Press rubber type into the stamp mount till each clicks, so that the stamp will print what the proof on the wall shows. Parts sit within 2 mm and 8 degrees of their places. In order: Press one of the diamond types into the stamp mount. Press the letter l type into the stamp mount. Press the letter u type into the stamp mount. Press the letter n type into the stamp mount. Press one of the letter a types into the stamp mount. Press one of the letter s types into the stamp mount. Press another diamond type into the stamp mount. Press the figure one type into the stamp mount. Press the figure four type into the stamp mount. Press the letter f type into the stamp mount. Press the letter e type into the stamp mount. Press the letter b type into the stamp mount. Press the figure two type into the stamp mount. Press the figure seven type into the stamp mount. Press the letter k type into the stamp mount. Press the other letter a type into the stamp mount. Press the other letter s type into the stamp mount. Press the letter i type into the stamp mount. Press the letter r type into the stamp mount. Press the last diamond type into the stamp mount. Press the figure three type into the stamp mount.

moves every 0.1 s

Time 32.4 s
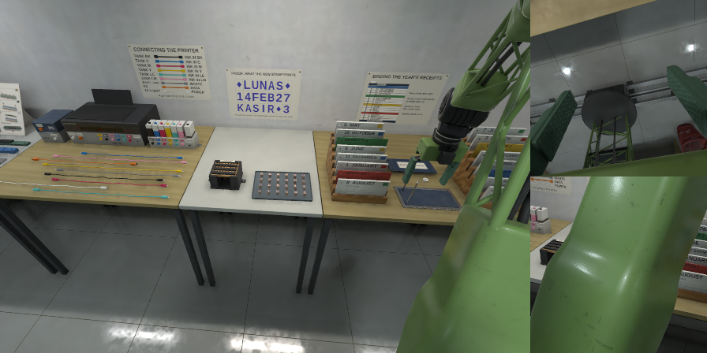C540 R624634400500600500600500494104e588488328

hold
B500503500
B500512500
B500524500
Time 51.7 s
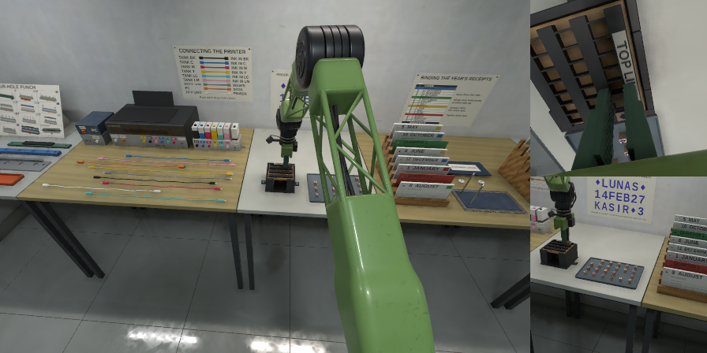C540 R521682478501600500507500600013e532540394

R500499500
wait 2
R500499500
R500499500500500500510
R500499500500500500504
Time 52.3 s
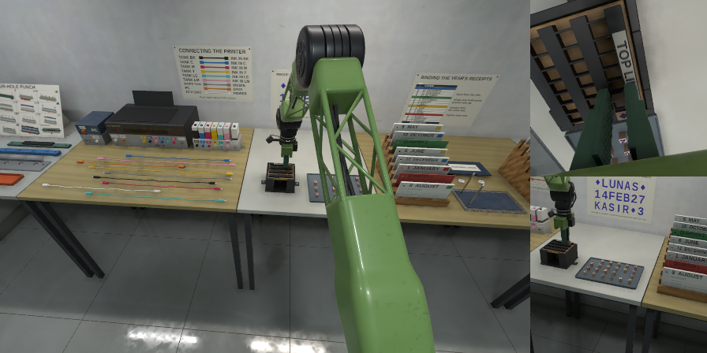C540 R521682478501600500507500600019e532540394

hold
hold
R500496500
R500487500
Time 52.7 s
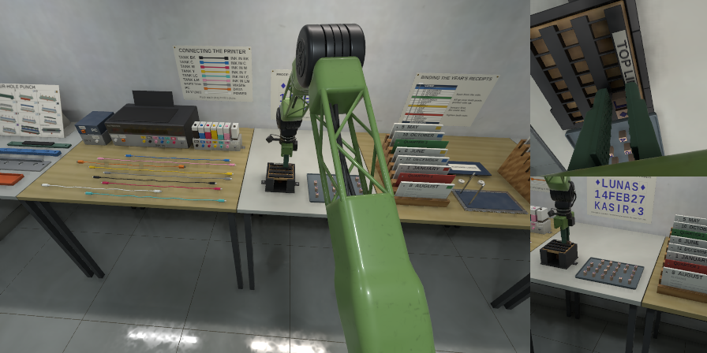C540 R521681478501600500507500600017e532539394

R508480497
R523477491
R537482485
R545492482
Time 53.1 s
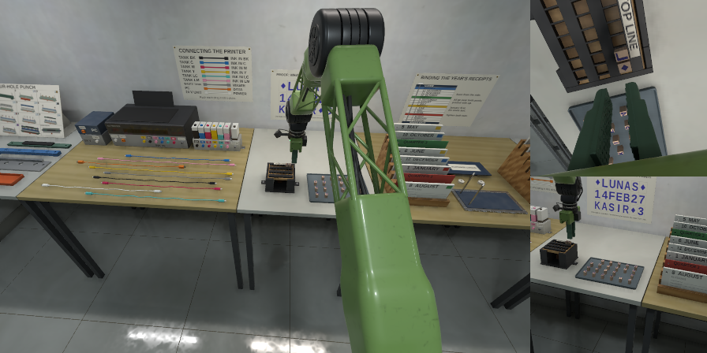C540 R532672474500600500507500600017e537532389

R549502481
R550507480499499500500
R550508480
R549510480
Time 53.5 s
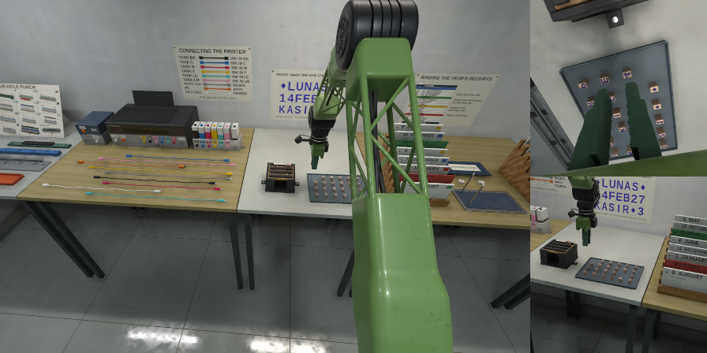C540 R551675467500600500506500600017e551528386

R549511481500500500500
R549512481
R549514480
R549515480
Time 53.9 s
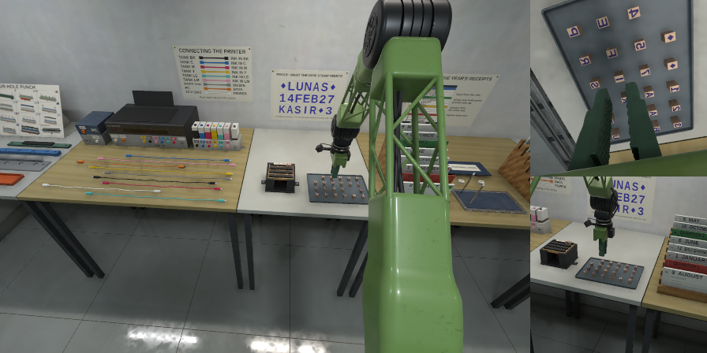C540 R572680459500600500506500600017e564528385

R548515481
R548516481500499500500
R547517481
R545518482
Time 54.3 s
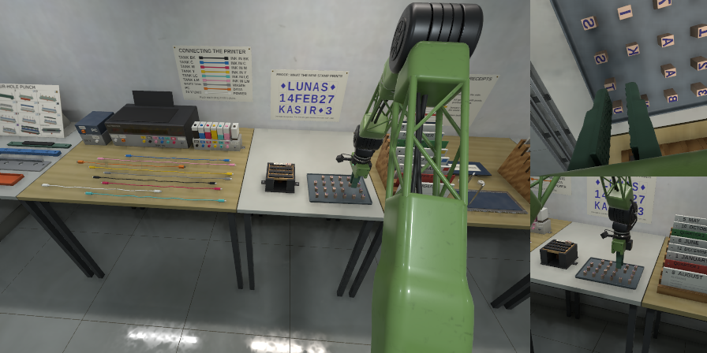C540 R595688450500600500505500600017e578530385

R536517486
R524514491
R513509495
hold
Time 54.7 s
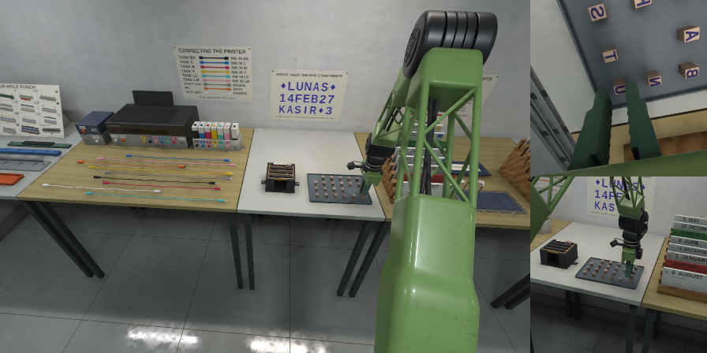C540 R604693446500600500505500600017e587533385

hold
hold
R500500500
R500505500500500500508
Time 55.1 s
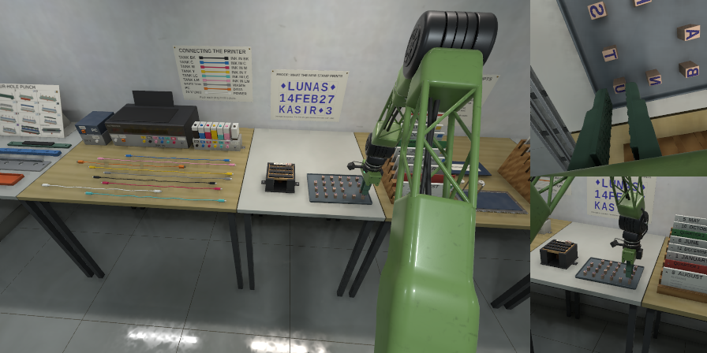C540 R604693446500600500505500600017e587533385

R500513500
R500518501
R499517501
R499512500
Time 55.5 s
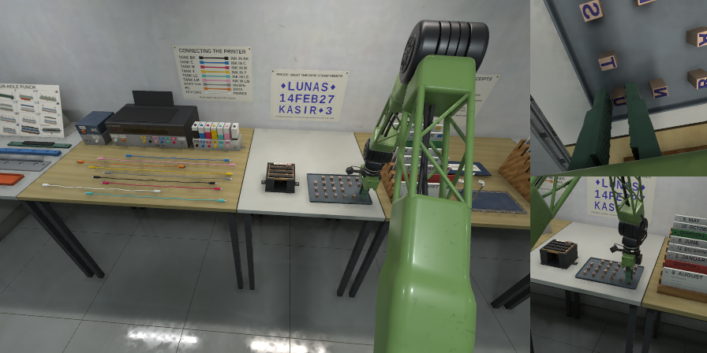C540 R604699446500600500505500600017e588537388

hold
hold
hold
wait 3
R500500500500500500475
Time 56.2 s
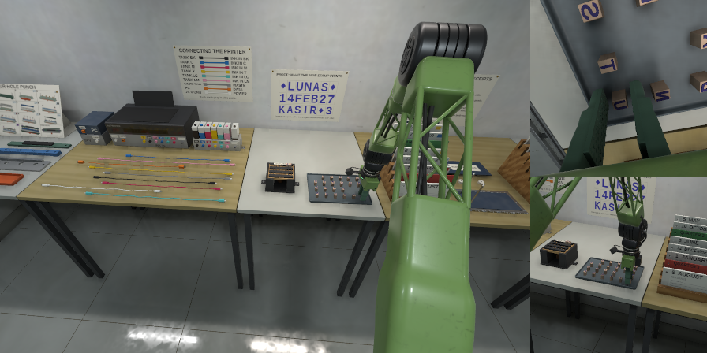C540 R604700446500600500505500600025e588538389

hold
hold
hold
hold
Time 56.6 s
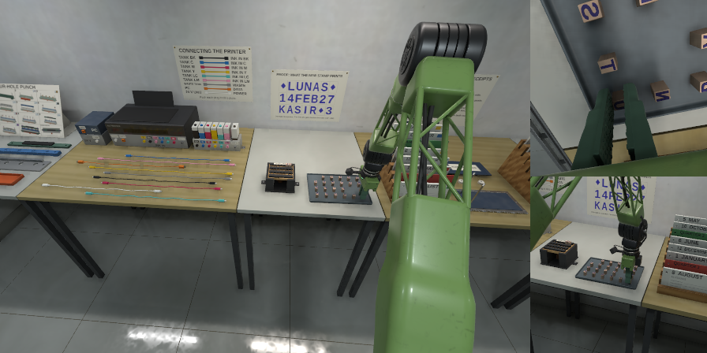C540 R604700446500600500505500600013e588538389

hold
R500495500
R500486500
R493476503
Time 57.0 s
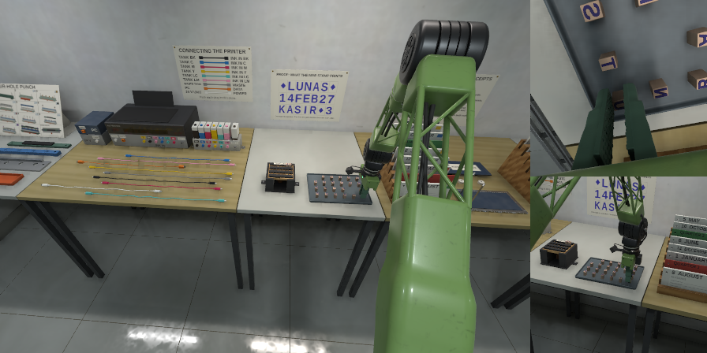C540 R604698446500600500505500600013e587536387

R480468508
R466468513
R457472516
R452479519
